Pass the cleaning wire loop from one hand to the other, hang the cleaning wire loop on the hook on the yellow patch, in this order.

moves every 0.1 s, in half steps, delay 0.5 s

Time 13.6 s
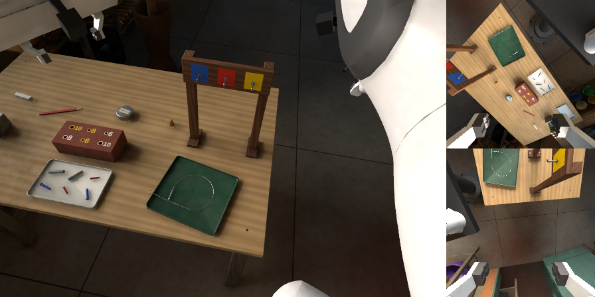C553 R565581354492599514527489596080e529547236 L441572353511599499425507434080e375543253

hold
R498502499 L499508502
R496504500 L499522502499498497500
R490508502501502503500 L498550504496494494500
R484514501500502504500 L495580506494490490500
R478520500502502505500 L494596508493488488500
R471524500501504507500 L494598508491488487500
R465528499503504508500 L495598506491488487500
R462534502502504510500 L496600509493488488500
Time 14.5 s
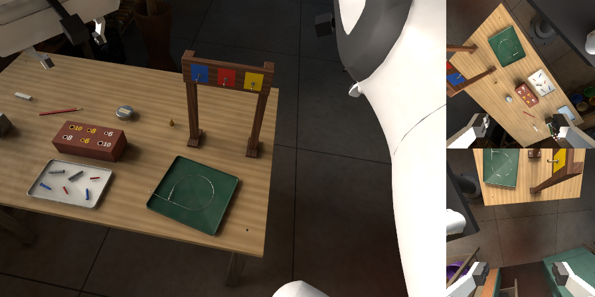C553 R565582354492599514527489596080e529547235 L441576353512599499426508433080e375543252

R460534501502506510500 L494598508493488488500
R462532502502506510500 L496598509492488489500
R462532502502504510500 L496600509490488489500
R462534500502504510500 L497598507490490489500
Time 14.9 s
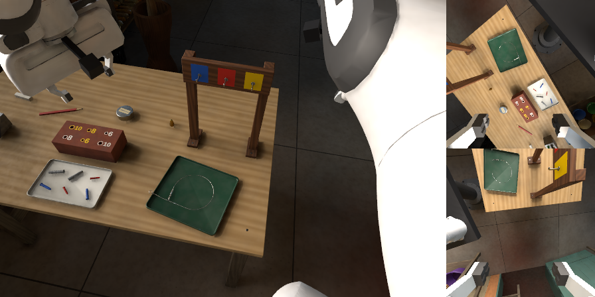C553 R559586354487598515530490595080e528547234 L440596355521598494433510426080e374543251

R461534499502504510500 L494598508490490489500
R460534501502504510500 L494598508490488489460
R462534502502504510500 L494600508490488489460
R462532502502506510500 L497600507490488489460
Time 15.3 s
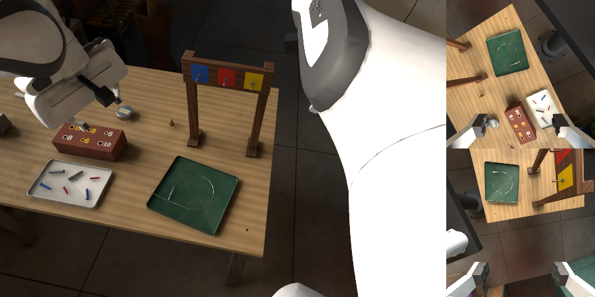C553 R550594355481597517534491593080e526548231 L439618357530595489441510420080e375543255

R460532501502506510500 L499598506490490489500
R460534501500504509500 L500598504489490490500
R462534500500504509500 L503600504489490490471
R462534500501504512500 L507600503489490490500
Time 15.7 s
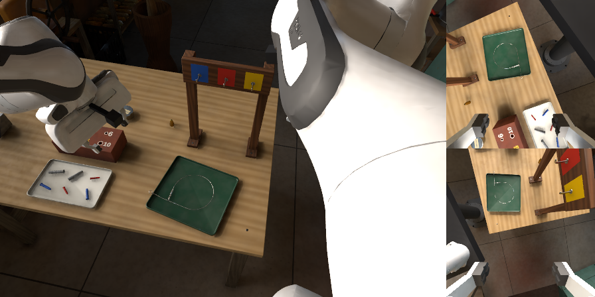C553 R542602355474595519538492592080e526549229 L438640359539591485449508415080e378545263

R462532500502504510500 L511598501489490490500
R464530501500504509500e496502500 L514596498492492494500
R469524501501502507500 L520592494495496496500
R478520500501502507500 L526586492
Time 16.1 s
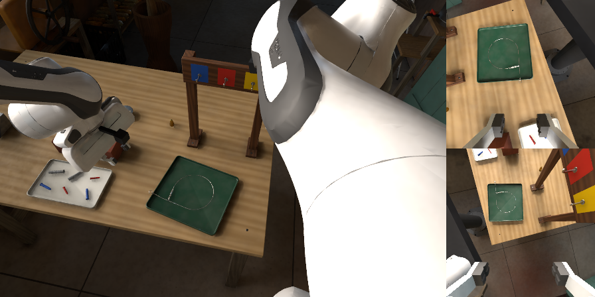C553 R533609355469593520542494590080e525549228 L438662360548586481456504410031e382549276

R485514499 L526568492
R491510500501502503500 L521546492
R494504499 L513524495
L508510497
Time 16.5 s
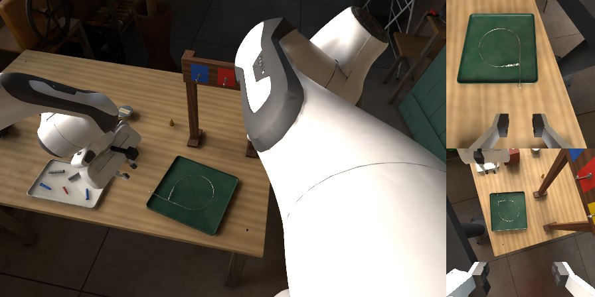C553 R525616355463590522546497589080e525549227 L440684360554581478462500408029e387557290

L504504497
hold
hold
hold
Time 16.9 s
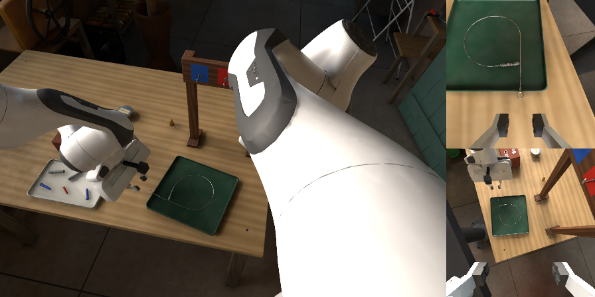C553 R522619355460589523547498588080e526549227 L445697358555581477462500408029e392566299

L505506498
L513512495
L519520492e518512504
L519522492
L517522492
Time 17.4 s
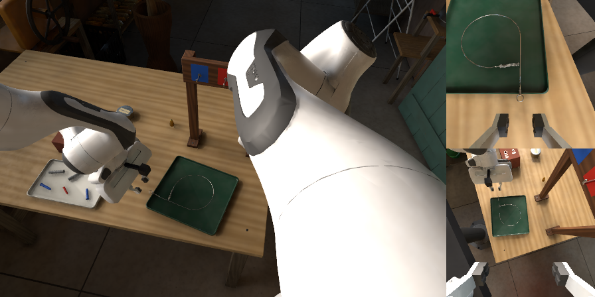C553 R522619355460589523547498588080e525549227 L446698358555581478462500408029e392566300

L513518495500500500470
L508512497
L504506497
hold
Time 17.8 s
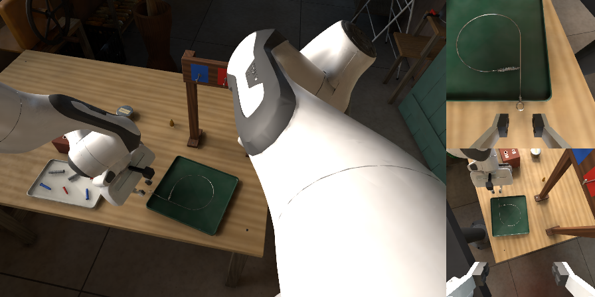C553 R522619355460589523547498588080e526549227 L449701357555581477462500408029e394568301

L500500500
hold
hold
hold
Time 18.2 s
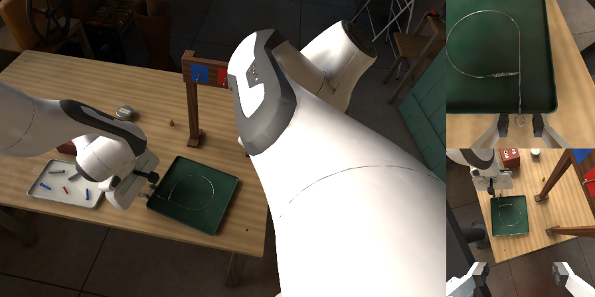C553 R522619355460589523547498588080e525549227 L451705356554581477462500408029e397571302

hold
R496504500499500502460 L500486500
R490510498498502504460 L500466500
R481518493500502504460 L502434501505506498500
R471526491501504507500 L504410500507512494500
R459536487499506511460 L512398503511516492500
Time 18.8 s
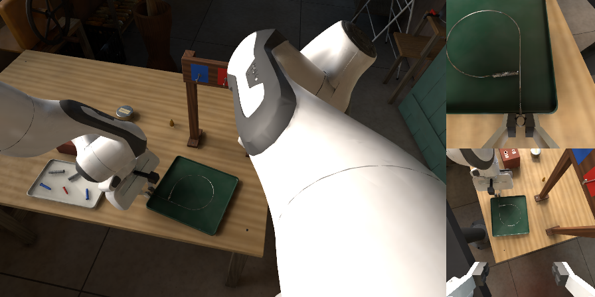C553 R522619355460589523547498588080e526549227 L451705356555581477462500408010e397571302

R451544486500508513470 L518400504511518492500
R443552484499508515500 L530402503511520492500
R439556484499510517500 L541404506511518490500
R437558488499510517500 L554414508511518490500
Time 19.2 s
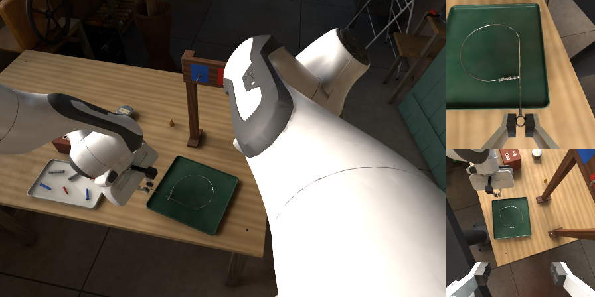C553 R518622354458588523548500588065e526549227 L451694356555581478459503409010e395566298

R435556492501508516500 L561422507511518490500
R436552499501508516500e511488547 L568434510511516492500
R444548502499508515500 L570446511511516492500
R458534509499506511500 L557464507508512493500
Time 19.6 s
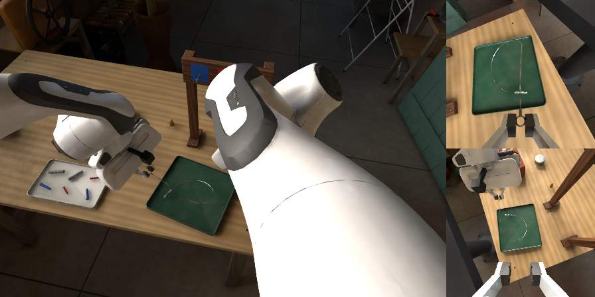C553 R507632351451583525553506585024e527549227 L456672356557579478448514416010e390556287

R473520511501504507500 L535476505505506494500
R485510508500502504500 L516488503
R494504504 L508496502501502498500
hold
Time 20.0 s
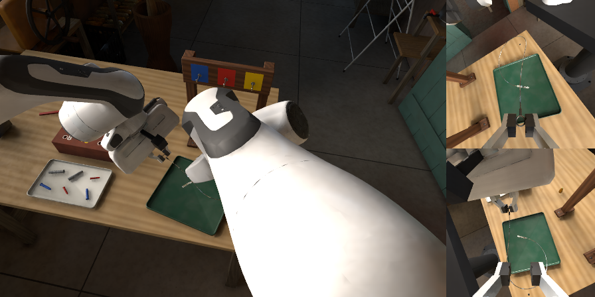C553 R493644350443577529558513581024e530546235 L470656358559577477438524425010e390554283

L500498500
R500500500
hold
hold
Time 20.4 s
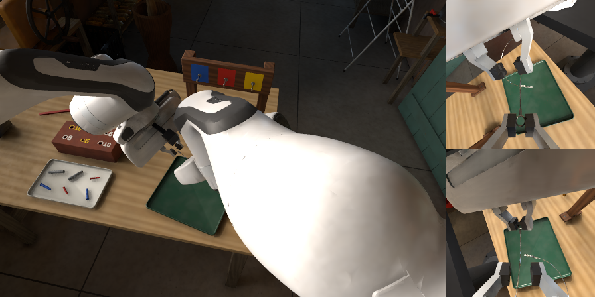C553 R488648352440574530559516579024e533545244 L477652359560576476436529429010e392555283

hold
hold
hold
hold
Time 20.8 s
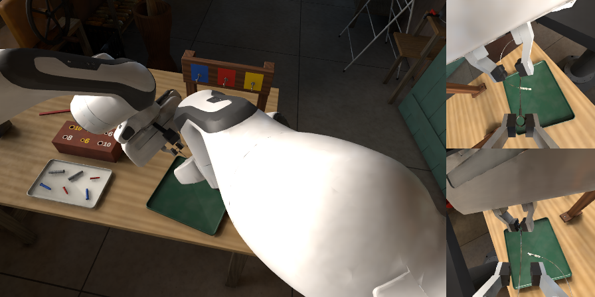C553 R487648352440574530559516579024e533545244 L477651359560576476435529429010e392555284

hold
hold
hold
hold
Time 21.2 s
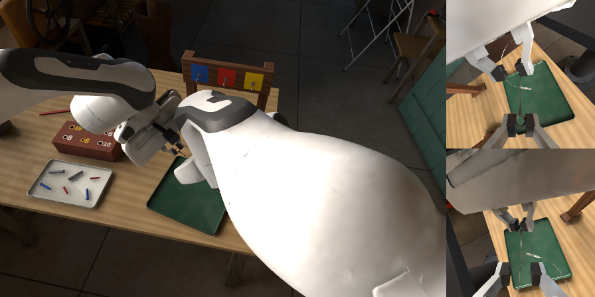C553 R487648352440574530559516579024e533545244 L477651359560576476435529429010e392555284

hold
hold
R494504504
R485510508
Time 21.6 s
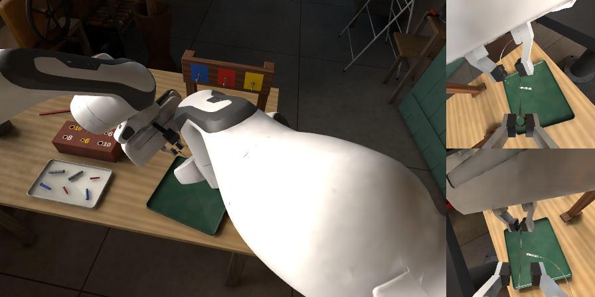C553 R487648352440574530559516579024e533545244 L477651359560576476435529429010e392555284

R478516514501498498500
R477516516
R478514514
R481512511500500500476
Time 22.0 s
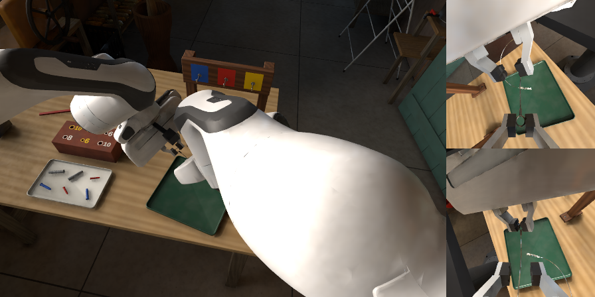C553 R487648352440574530559516579024e533545244 L477651359560576476435529429010e392555284

R488508507
R496504505
hold
hold
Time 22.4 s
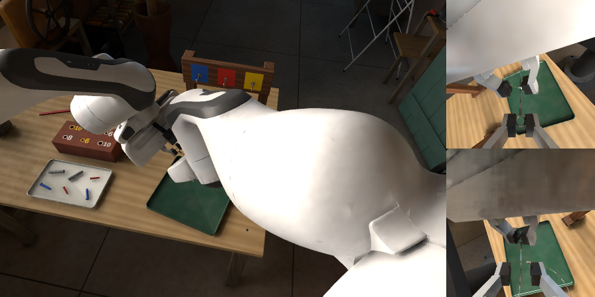C553 R483651355440574530558515580024e535544252 L477651359560576476435529429010e392555284

hold
hold
hold
L500500500500500500519
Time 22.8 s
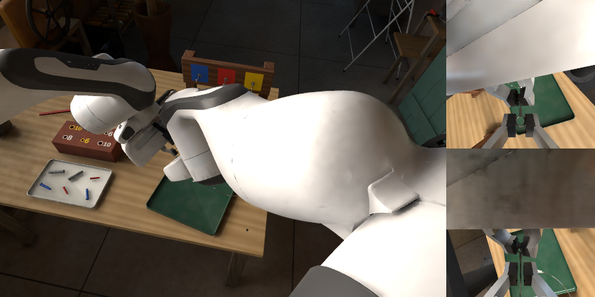C553 R481653356440574530558515580001e536545258 L477651359560576476435529429010e392555284

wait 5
L492498503
L475494510
R504496502 L447486515
R514488504504504500500 L420476515
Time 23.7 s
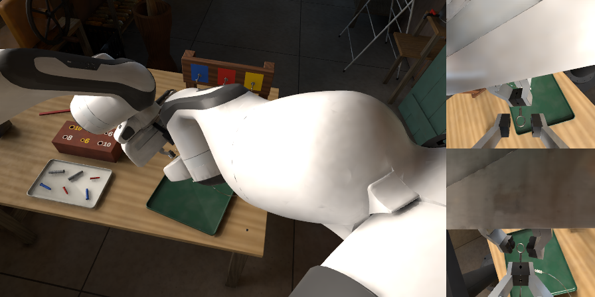C553 R481653356440574530558515580000e536545258 L477651359560576476435529429029e392555284

R533474509513510500500 L404466512
R554458517522514501500 L399462503
R568448521525518503500 L409464497
R570446524526520506500 L427470494
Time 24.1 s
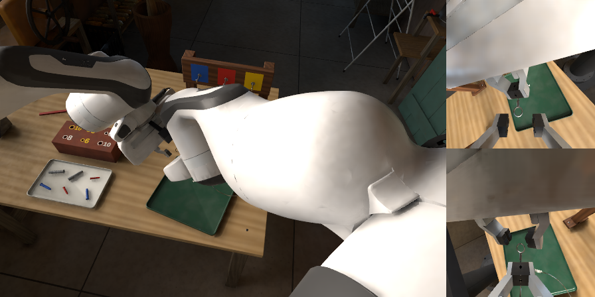C553 R481653356440574530558515580000e536545258 L474651361560576476435529429029e391554283

R569448528523522507500e481508451 L448480493
R570450531523524507500 L467488495
R566450529523524508500 L482494496
R566456533519524511500
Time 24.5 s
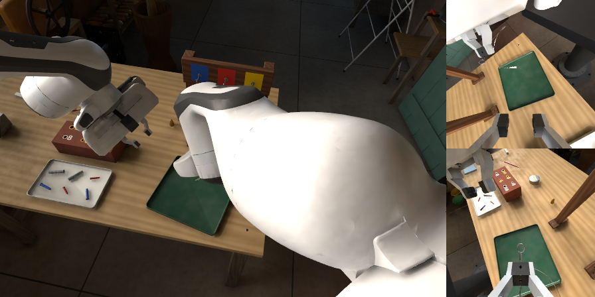C553 R490646359442569543565506576000e534544250 L453643362561576477436529429029e383550277

R561460535518524513500
R556462540515524516500
R551468542511524519500
R544478543509524522500
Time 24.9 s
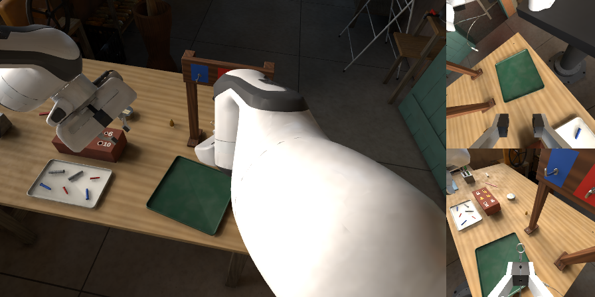C553 R505634365449556565577497564000e530546239 L442639361561576476436529429029e379547271

R534486540505522522500
R526492539502518523500
R518498533500514520500
R510500525499510515500
